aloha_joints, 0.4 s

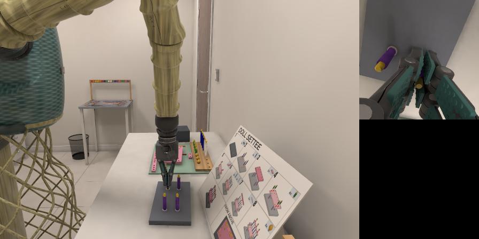R joints 110 36 24 119 -103 -36 5, 572 -258 57, 0 0 -100, -96 27 0, 4. Torso joints 820. Base. Camera 412 -1042 493, 25 94 -25, 97 -25 0
[1.925, 0.631, 0.416, 2.069, -1.792, -0.621, 0.085, 0.03, 0.820, 0.000, 0.000, 0.000]

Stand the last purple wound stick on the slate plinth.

[1.911, 0.627, 0.416, 2.059, -1.800, -0.615, 0.091, 0.01, 0.820, 0.000, 0.000, 0.000]
